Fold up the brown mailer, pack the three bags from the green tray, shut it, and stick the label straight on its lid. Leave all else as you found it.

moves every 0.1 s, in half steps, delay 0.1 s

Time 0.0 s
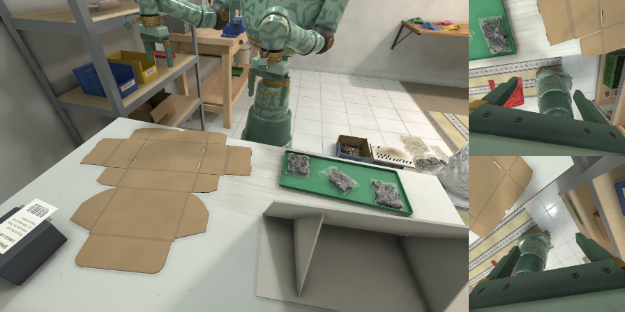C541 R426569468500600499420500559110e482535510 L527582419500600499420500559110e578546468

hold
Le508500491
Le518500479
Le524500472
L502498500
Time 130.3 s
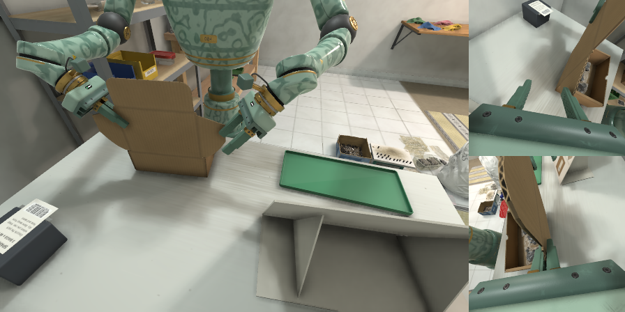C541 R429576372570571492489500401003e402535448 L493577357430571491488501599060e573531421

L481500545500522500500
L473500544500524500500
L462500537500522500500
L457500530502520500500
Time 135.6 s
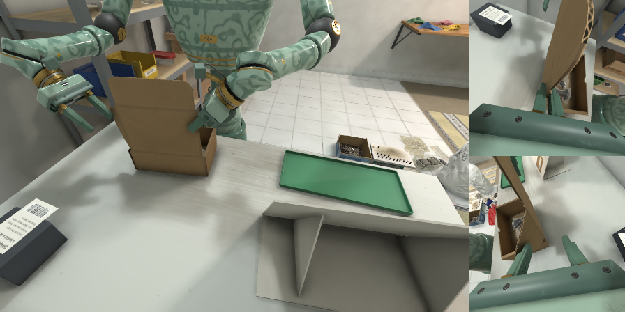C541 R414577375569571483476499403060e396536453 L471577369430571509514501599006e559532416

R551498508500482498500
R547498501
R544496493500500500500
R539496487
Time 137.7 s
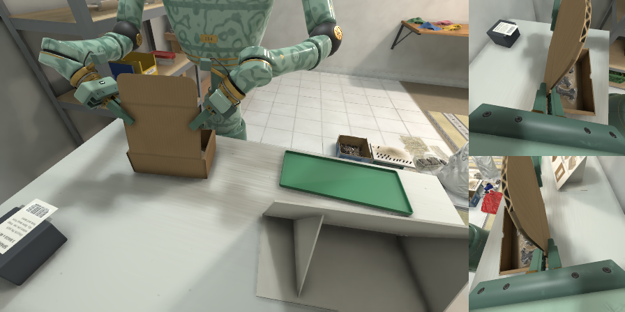C541 R432578376568567471491469405006e407546465 L472578372427568488513531594006e566538427

R499516496458504504500 L500518498460498506500e504528554
R500520492458504504500 L499520494458498506500
R498522487458506504500e542516533 L498524489458498506500
R497524483456506504500e544512525 L499526485458498506500
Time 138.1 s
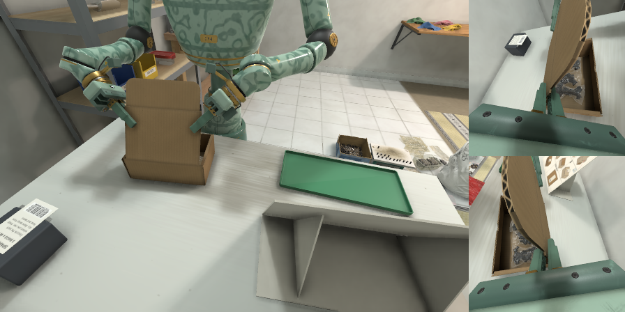C541 R432581376566558452492442419006e413550474 L472581371425558468511559580006e567543437

R498526479458504504500e536506511 L498528479460498506500
R496526477463504503500 L498528479462498507500
R497518483477504502500 L499518485477498504500
R499508494492504500500 L499508494
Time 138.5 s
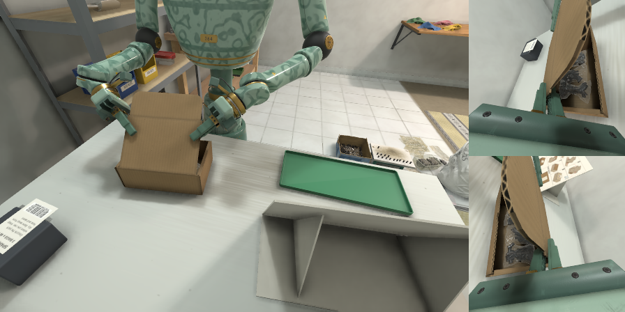C541 R431586372564544437494421439006e418550474 L471587368423543453508580560006e566544439

hold
R500500498500504498500
R500500498500504498518
hold
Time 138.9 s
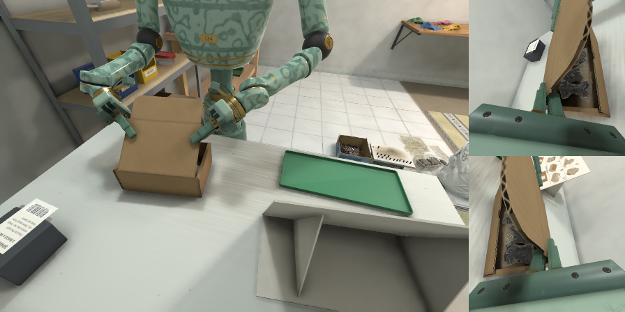C541 R431587371564543436494420441006e419550475 L471587367423543453508580559006e566544439

hold
L500502500
R496498501 L500502500500500502500
R465492509
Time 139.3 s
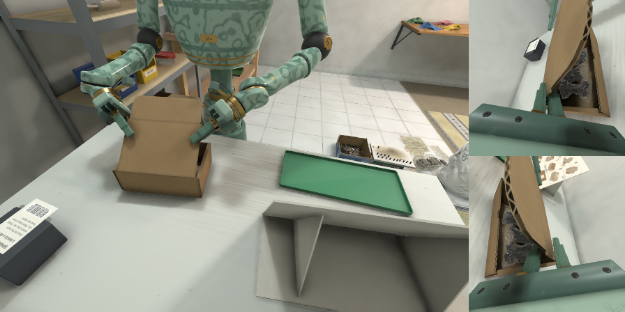C541 R431587371563542435493420441025e419550475 L471587367423543453508580559006e566544439

R435484518
R432466523
R450446525
R473428523e474500525
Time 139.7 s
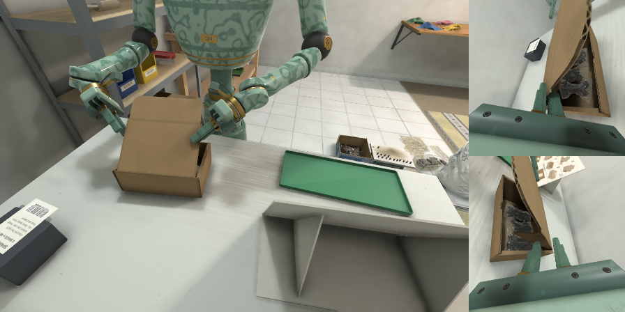C541 R419582375563542435493420441024e411550479 L471587367423542452508580559006e566544439

R485422522e479500522
R493448513
R499480504
hold
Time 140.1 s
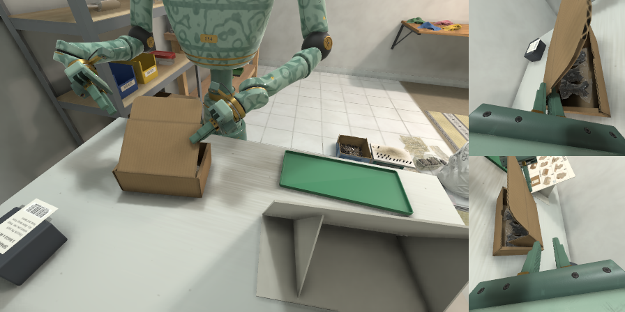C541 R416569379563543435493420441024e408550482 L471587367423542452508581559006e566544439

hold
hold
hold
R541496500517504497476
R582492498533508496500
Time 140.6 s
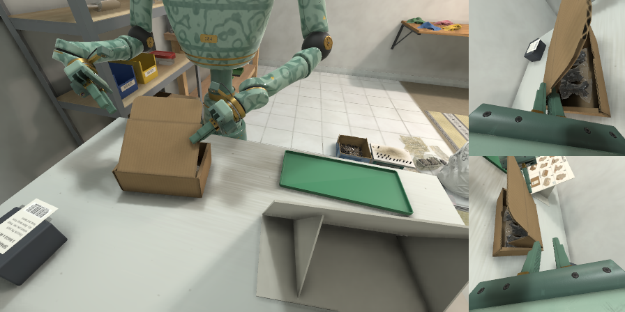C541 R417569379563543435492421440024e408550482 L471587367423542452508580559006e566544439

R600488498540510496500e536504485
R602486498540512496500e542504476
R600488500540512496500e541500469
R598488499540510496500e540496461
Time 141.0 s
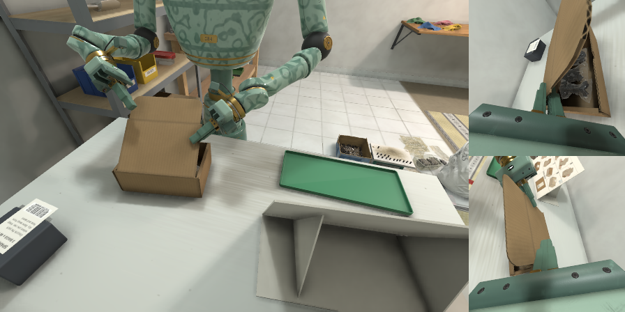C541 R438567379560559445485441420000e416551478 L471587367423542452508581559006e566544439

R600486500540510496500e544492454
R600486500540510496500e548490453
R591492504538510495500e547488456
R576500509533508496500e543490468
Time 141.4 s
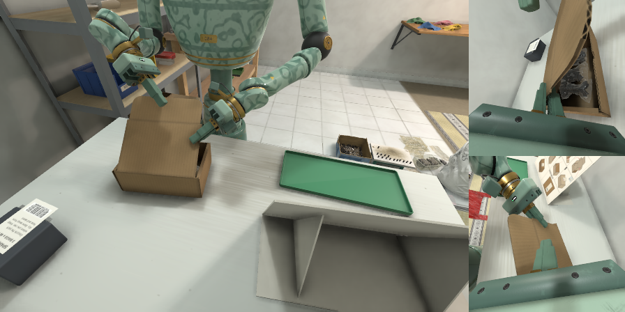C541 R459564379558571460477467409000e426549469 L471587367423542452508581559006e566544439

R547514518519506498500
R522530525506502499500
R507540534e478512536
R501546535e468512538
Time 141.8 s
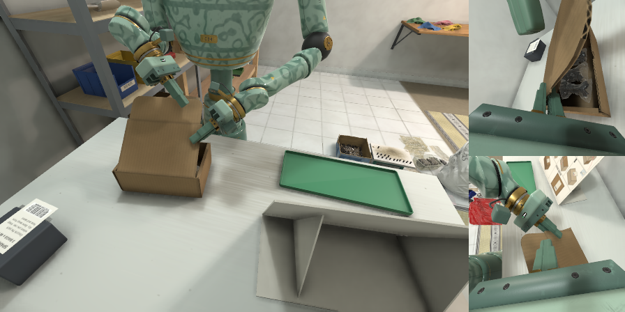C541 R468569383557575466474478406000e428550471 L471587367423542453508580559006e566544439

R501548527
R501552516
R499552506
R498550498
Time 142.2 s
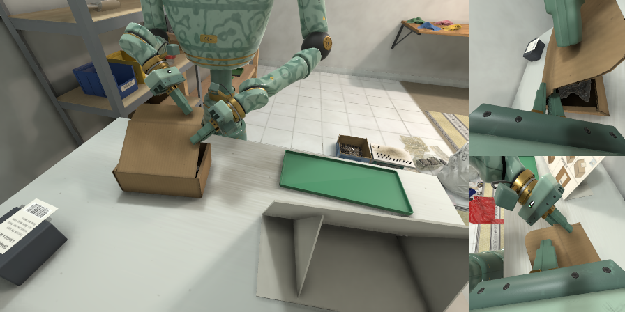C541 R468578387558574466473478406000e426551477 L471588367423543452509581558006e565544439

R496548489
R495544483
R495540475
R494538470 L500492500
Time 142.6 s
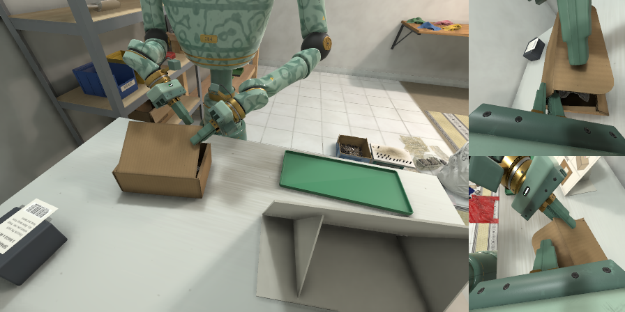C541 R468586384558574466474477406000e425551474 L471588367424543452509581558006e565544439

R496532479 L501500506495500505500
R497524493 L502510513485500503500
R499524504 L500512518483502505500
R499524504e509500504 L500512518483504505500
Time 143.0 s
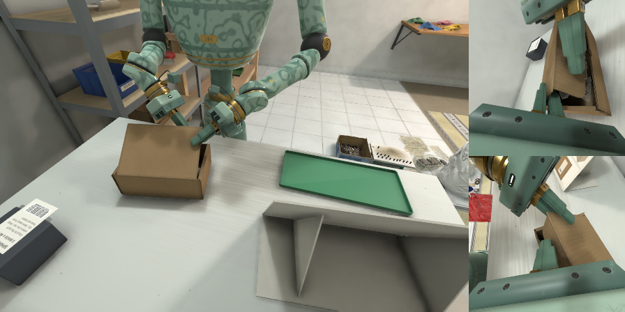C541 R468592381558574467474478406000e425550472 L471589367424538448507585552006e565545441

R500524502 L501514516483504505500
R496518501499502504500 L499514516483504503500
R483500515499504514500 L499510514
R470476529497504524500
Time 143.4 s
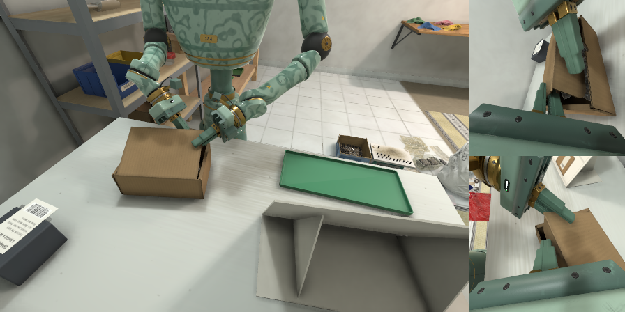C541 R467596383557576467474478406000e426551474 L471592369423529444505592540006e565544439

R465458524500504522500 L502504509500502500500
R467450510505502513500
R471448494509502506500
R471450482510502500500
